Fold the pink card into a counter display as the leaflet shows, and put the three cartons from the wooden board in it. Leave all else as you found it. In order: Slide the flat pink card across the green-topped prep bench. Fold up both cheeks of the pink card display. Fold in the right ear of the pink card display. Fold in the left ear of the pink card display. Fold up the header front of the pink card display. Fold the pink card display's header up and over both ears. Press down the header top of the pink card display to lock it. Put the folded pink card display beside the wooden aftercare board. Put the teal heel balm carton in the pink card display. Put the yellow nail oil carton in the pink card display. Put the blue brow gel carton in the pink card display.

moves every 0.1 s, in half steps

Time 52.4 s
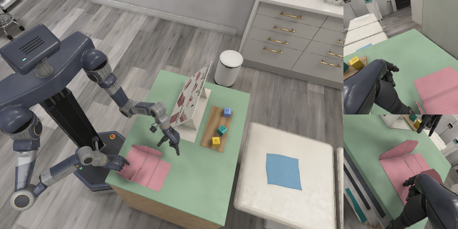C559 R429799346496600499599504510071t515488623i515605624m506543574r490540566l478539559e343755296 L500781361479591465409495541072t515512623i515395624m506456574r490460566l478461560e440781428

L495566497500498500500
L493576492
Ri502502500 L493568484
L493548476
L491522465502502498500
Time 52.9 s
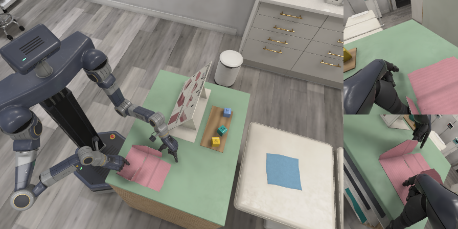C559 R429799346496600499599504510072t515488623i515605624m506543574r490540566l478539559e343755297 L498797357479591465409495541072t515512623i515395624m506456574r490460566l478461560e432785431

L486500458505506497500
L480492459507508495500
L473494462509508496500
L468496467509510494500
L463498470509510494500t502500500
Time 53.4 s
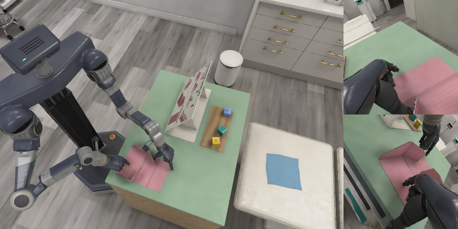C559 R429799346496600500599504510072t515488623i515606624m506543574r490540566l478539559e343755297 L491797346481595475412495548072t514512623i515395624m506456574r490460566l478461560e434783427

L458498477509510496500
L457498483509510496500t502500500
L455500491507510495500t502500500
L453500498507510495500
L454500507508512493500
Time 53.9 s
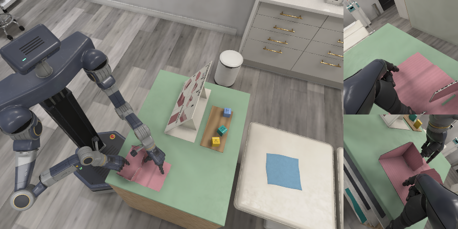C559 R429799346496600500599504510072t515488623i515606623m506543574r490540566l478539559e343755297 L479796343484597484417495556071t516511623i515395624m506456574r490460566l478461560e433783426

L456500515509512494500
Ri502500500 L459500522509510496500t500501499
R500508502i502499500 L463500529507510495500
Ri502498500 L474500537505508497500
Ri502497501 L482502545t501500500
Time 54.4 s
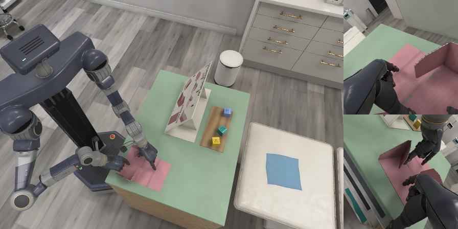C559 R429799346496600500599504510072t515488623i516606623m506543574r490540566l478539559e343755297 L469797351487599492422495563071t516511622i515395624m506456574r490460566l478461560e427786430

Ri502496502 L491502545502500498500t502498501
Ri502494502 L499502536t501496501
Ri502492503 L504500503t499496501
Ri501491503 L507500465500500502500
Ri501490503 L519500447497496504500t498503500
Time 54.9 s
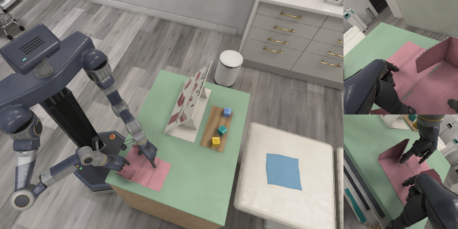C559 R430799346496600499599504510071t515488623i516604624m506543574r490540566l478539559e343755297 L470797351487599492422495562067t517507624i515395624m506456574r490460566l478461560e425786432

Ri501490503 L538500447493492505500t498505500
Ri501490502 L553500460488486508500
Ri501490502 L564500479486484509500
Ri501490502 L560498494486484507500
Ri501489503 L550494504489488506500
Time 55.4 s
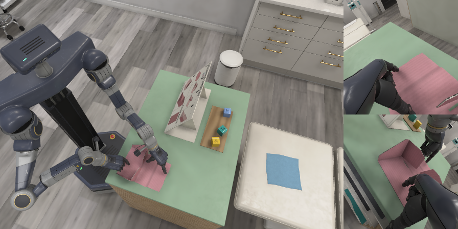C559 R430799346496600500599504510070t515488623i515603624m506543574r490540566l478539559e343755297 L483797343482597481416494553072t515512623i515395624m506456574r490460566l478461560e433783425

Ri501488503 L531480507493492503500
L513460505
L503438505
L504424503t500496501i500504501
L505440495502498498500t500491503i500506502
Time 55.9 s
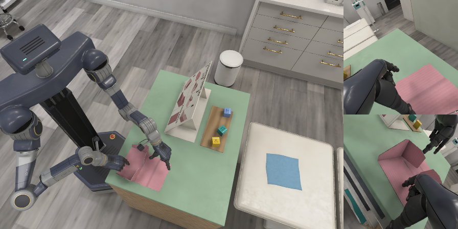C559 R430799346496600500599504510070t515488623i515603625m506543574r490540566l478539559e343755297 L488784344482596478414495550071t515511623i515396624m506456574r490460566l478461560e439780421

L506468483509496498500t500494502i500502501
L507496475515496497500t500489501i500507501
L510516469518496493500t500492499i500509500
L509526465520494494500i500509500e520478473
L511532466520494494500t500495495
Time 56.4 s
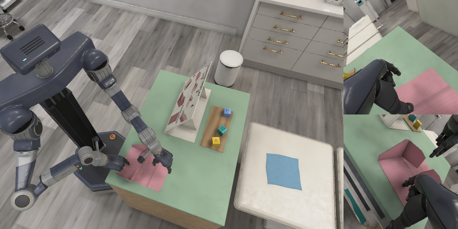C559 R430799346496600500599504510070t515488623i515603625m506543574r490540566l478539559e343755297 L491785336486599492411491545049t515497624i515409626m506456574r490460566l478461560e445774413

L511534468520494492500t500492490i500507490
L508538471520494494500t500488483i500510485
L506542479513496497500i500511483
Ri502489503 L505546487505498497500t501489491i501509490
L501546494t501491497i501510496
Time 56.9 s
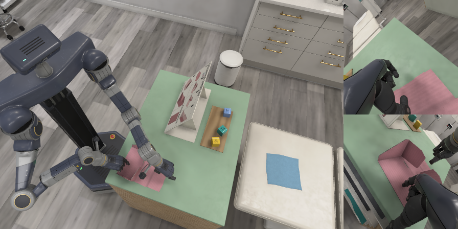C559 R430799346496600500599504510070t515488623i515603625m506543574r490540566l478539559e343755297 L494797330490599504409489540027t516481607i516424608m506456574r490460566l478461560e447769407

L500542500t500497499i500503499m500500499l501500499
L500532500t500500499i501503499m499500500l501500500
L500522500t500499500i500503500
L500510502m500500501
Lt500497500i500502500
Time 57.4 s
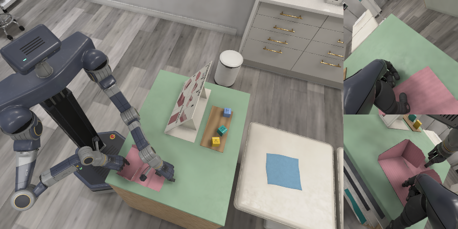C559 R430799346496600500599504510070t515488623i516603625m506543574r490540566l478539559e343755297 L494803330491599504409490540020t517478607i517430608m506456574r490460566l479461559e445771409

L497502504t501496499i501505499m501500499
Lt501490497i502510496m500500497r500500497l500500498
Lt501488496i502512495l500500497
Ri501489502 L489500504t500502501i499496501m500500501r500500501l500500501
L480498508r500500502l500500502
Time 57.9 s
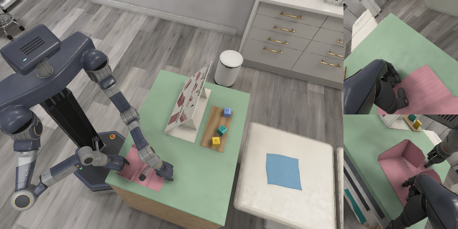C559 R430799346496600500599504510070t515488623i516602625m506543574r490540566l478539559e343755297 L492804330490599504409490541008t517470605i518437605m506456573r490460565l479461558e444772409

L480496508l500500502
L486498507500500498500i499495502
L491498506497500493500
L493494505495500487500
L495490503493500484500i500499501
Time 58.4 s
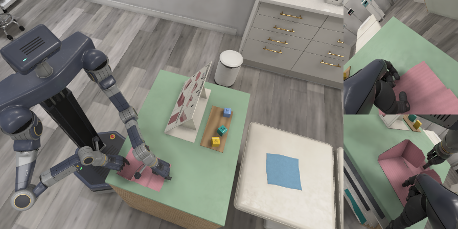C559 R430799346496600500599504510070t515488623i515603624m506543574r490540566l478539559e343755297 L490803332496600502409496541018t517476607i517430608m506456574r490460566l479461560e442775412

L495488503493500484500i500501500
L495484503495500487500
L498480502496500491500
L497478504500500500500
L493476505504500509500
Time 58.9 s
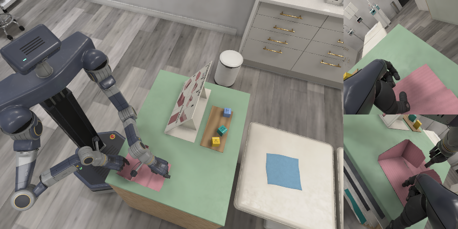C559 R430799346496600500599504510070t515488623i515603624m506543574r490540566l478539559e343755297 L489797332504600498409504541018t517476607i517431608m506456574r490460566l479461560e440777414

L489472504505500513500
L487472505505502513500
L482474508506502511500
L480474510504500509500
L477476512504500509500
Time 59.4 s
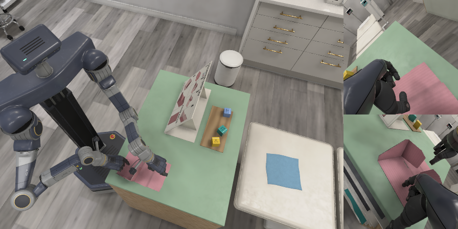C559 R430799346496600500599504510070t515488623i515603624m506543574r490540566l478539559e343755297 L485791334494600502409494541018t517476607i517431608m506456574r490460566l479461560e442774410

L477480514505500507500
L475482513505500507500
L475486513502500509500
L477490512
L484496509
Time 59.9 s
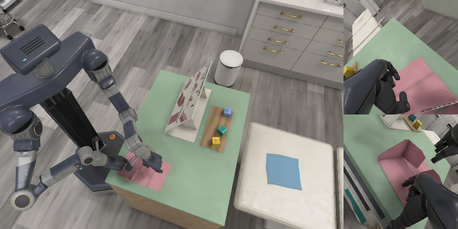C559 R430799346496600500599504510070t515488623i515603624m506543574r490540566l478539559e343755297 L477787337488599505410487541018t517476607i517431608m506456574r490460566l479461560e442774410

L513500495502500500500
L543504480
L556506475501500504500
L554504477501500504500
L533492487497500495500
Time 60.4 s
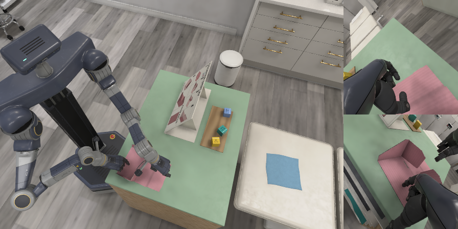C559 R430799346496600500599504510070t515488623i515602624m506543574r490540566l478539559e343755297 L489788332486599507410484541018t517476607i517431608m506456574r490460566l479461560e446768405

L511480498493500484500
L500474502490500480500
Ri501489503 L498474502490500480500
L500484502495500487500
L500496502
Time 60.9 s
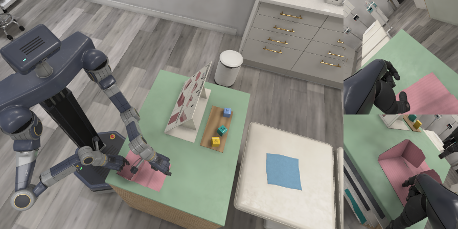C559 R430799346496600500599504510070t515488623i515603625m506543574r490540566l478539559e343755297 L490782332500600500409500541018t517476607i517431608m506456574r490460566l479461560e445770408

hold
hold
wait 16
L504518499501500504500
L511540496502500509500e508496502
L515558495506500511500
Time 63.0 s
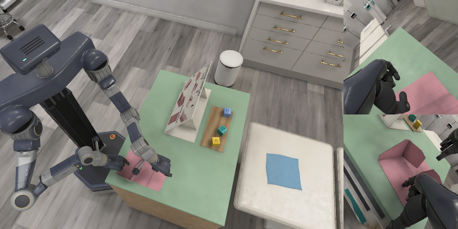C559 R430799346496600500599504510070t515488623i515602625m506543574r490540566l478539559e343755297 L491787331497600501409496541018t517476607i517431608m506456574r490460566l479461560e446770408

L515568495505500513500
L509564496
L502550498
L500536502500498500500
L497524504
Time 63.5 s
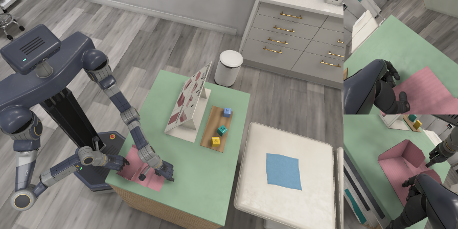C559 R430799346496600500599504510070t515488623i515602625m506543574r490540566l478539559e343755297 L493802330490599504409489541018t517476607i517431608m506456574r490460566l479461560e445771409

L493512505
L486504507
L484504509
L486502507
L491502506
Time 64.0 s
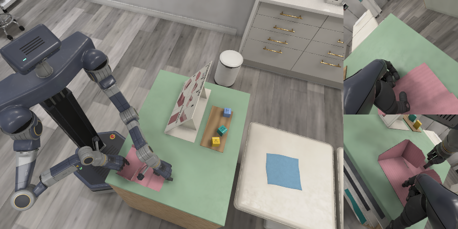C559 R430799346496600500599504510070t515488623i515602625m506543574r490540566l478539559e343755297 L491803331491600503409490540019t517476607i517429608m506456574r490460566l479461560e443773410

L493504505
hold
Li501503500
hold
Li501504500
hold
Li500505500
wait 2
Li500505499
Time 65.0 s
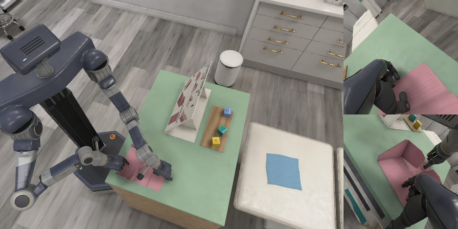C559 R430799346496600500599504510069t515488623i515601625m506543574r490540566l478539559e343755297 L491803331491600503409490540018t517476607i517430608m506456574r490460566l479461560e443773410

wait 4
Ri501492502
Li501505499
hold
hold
Ri501493501 L491504504
L487504505
Ri501494501 L487502505500502498500
L489500506497502493500
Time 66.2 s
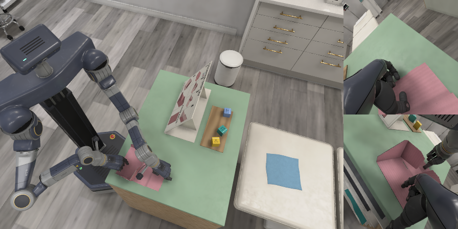C559 R430799347497600500599503510068t515488623i516598626m506543574r490540566l478539559e343755297 L490803331492600503409491541018t517476607i517430608m506456574r490460566l479461560e442774411

L491498504496500491500i500506498
Ri500495501 L493496505496500489500
L493494505496500489500
L493492505494500489500i501507497
Ri499495501 L491490504494500489500
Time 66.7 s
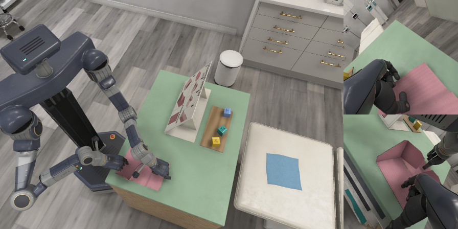C559 R430799347497600500599503510068t515488623i516598626m506543574r490540566l478539559e343755297 L489802332502600499409503541018t517476607i517429609m506456574r490460566l479461560e440777414

Ri499494501 L491488504498500491500i501508496
L491486502
L491484502502500502500i501508496
hold
L493498503
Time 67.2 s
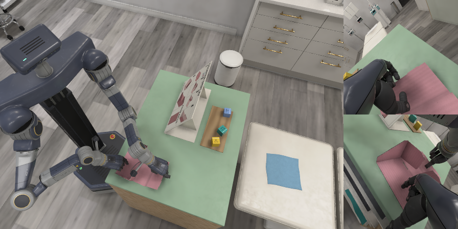C559 R430799347497600500599503511067t515488623i516597626m506543574r490540566l478539559e343755297 L489798332505600498409506540018t517476607i517430607m506456574r490460566l479461560e440777414

Ri500494501 Li501507497
hold
hold
Li501507498
Ri499494501
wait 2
Li501507499
hold
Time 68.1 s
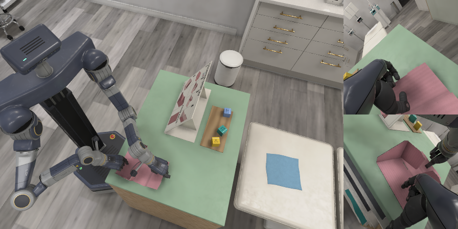C559 R430799347497600500599503511067t515488623i515597626m506543574r490540566l478539559e343755297 L489798332505600498409506540017t517476607i517431607m506456574r490460566l479461560e440777414

hold
hold
hold
Ri500494501
hold
Li501507497
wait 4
L489492506501500504500
L484482507504500509500
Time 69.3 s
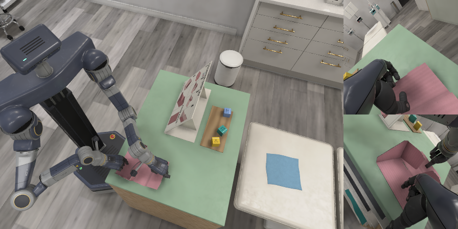C559 R430798347497600500599503511067t515488623i516597626m506543574r490540566l478539559e343755296 L489797332504600498409505540017t517476607i517431608m506456574r490460566l479461560e440777414

L480478508506500511500
L478478510506500511500
L475480511506500511500
L473482513506500511500
L471484512506500509500i500505499
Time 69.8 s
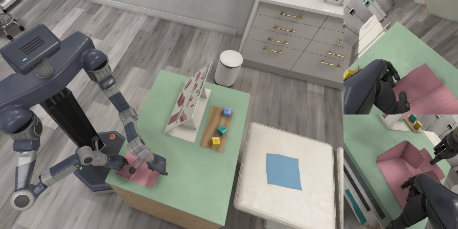C559 R430798347497600500599503511067t515488623i516597626m506543574r490540566l478539559e343755296 L485791334496600501408496540017t517476607i517432606m506456574r490460566l479461560e442774411

L469488514506502509500
L467490513506502511500i500502501
L467494513506500509500i499501502
L469496512i499499503
L478500508i499498503
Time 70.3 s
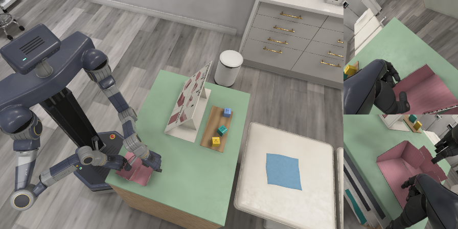C559 R430798347497600500599503511067t515488623i515597626m506543574r490540566l478539559e343755297 L477786338489599505409488539015t517476607i518435605m506456574r490460566l479461560e441774410

L509506496502502502500i499497503
L543512482i499496503
L556514475503500507500i498496503
L554510478i499497502
L533492487497500495500i500499500
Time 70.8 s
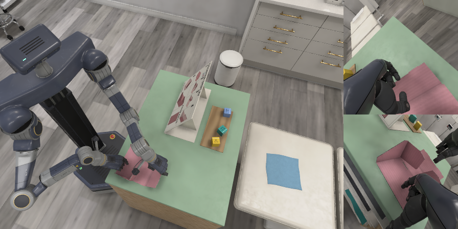C559 R430798347497600500599503511067t515488623i516597626m506543574r490540566l478539559e343755297 L486788333485599506410484540017t517476607i517431609m506456574r490460566l479461560e445769406

L511478496493500484500i500500499
L502472502490500480500
L500474502490500480500i500500499
L500486500
L500496500499500496500
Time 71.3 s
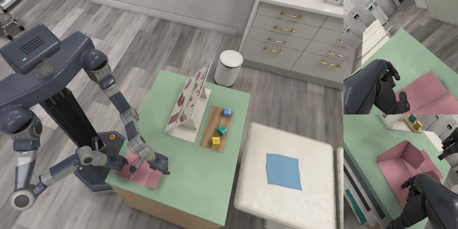C559 R430798347497600500599503511067t515488623i515597626m506543574r490540566l478539559e343755296 L488782332500600500408500540017t517476607i517431608m506456574r490460566l479461560e444771408

hold
L500500502
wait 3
L502500502
hold
L500500502
hold
hold
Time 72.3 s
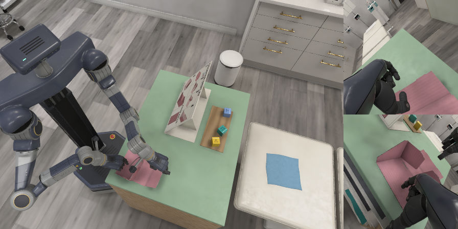C559 R430798347497600500599503511067t515488623i515597626m506543574r490540566l478539559e343755296 L488782333500600500408500540017t517476607i517431608m506456574r490460566l479461560e444771408

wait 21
Ri499494501
hold
hold
hold
hold
hold
hold
hold
Ri500494501
hold
hold
hold
Lt500502503i500497505m500500503
Lt501510512i500486514m499498519
Lt502522517i502474517m498478541
Lt498532513i504470511m499453547
Lt498526506i506479503m501441532
Li506491499m502461511
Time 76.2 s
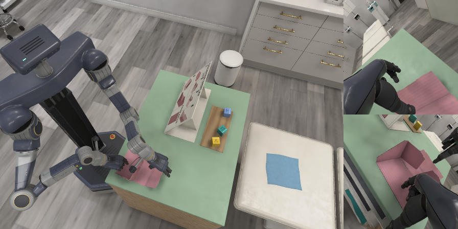C559 R430798347497600500599503511067t515488623i515597626m506543574r490540566l478539559e343755296 L488782333500600500408500540074t517502625i519400626m504427622r490460566l479461560e444771408

Lt499506498i504497499m501478500
Lt499502499
hold
hold
hold
hold
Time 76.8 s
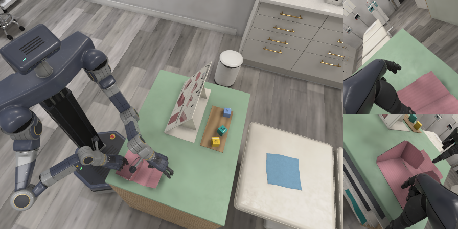C559 R430798347497600500599503511067t515488623i515597626m506543574r490540566l478539559e343755296 L488782333500600500408500540096t515512623i524394624m506394625r490460566l479461560e444771408

L502506500503500507500t500494501i500504501m500502500
L504512499505500513500t500485502i500513501m500511500
L506512499507500518500t500483501i500515501m500512500
L506514499508498518500t500486500i500512500m500512500
L504524499510498522500t500488500i500512500m500512500
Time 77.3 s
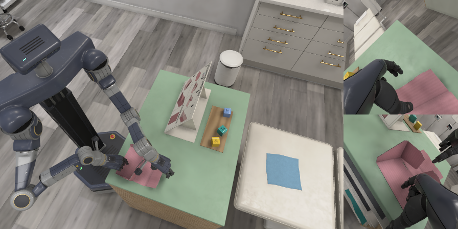C559 R430798347497600500599503511067t515488623i515597626m506543574r490540566l478539559e343755296 L489786332486599506409485539070t515494624i524410625m506407625r490460566l479461560e446768405

L504532499511500527500t500492500i500510500m500512500
L504532501513500527500i500505500m500510500
L500528500512500523500t500494500i500505500m500505500
L491516504507500518500i500505500m500505500
L482504508502500509500m500505500
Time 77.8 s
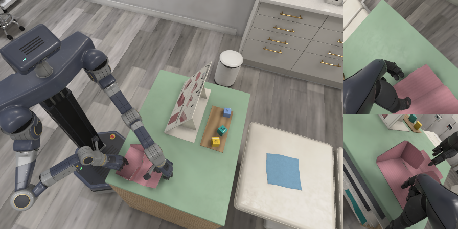C559 R430798347497600500599503511067t515488623i516597626m506543574r490540566l478539559e343755296 L488793333466593515415463537051t515485624i524420625m506419625r490460566l479461560e449763400

L477498512497500493500t500497500i500505500m500505500e492522519
L475496513492500480500t500493500i500509500m500508500
L477494512t500498500i500502500m500502500
L482492508497500495500t501489498i499505499m500506498r500499498l500499498
L484490507495500487500t501481495i499508498m500508497r500500497l501500497
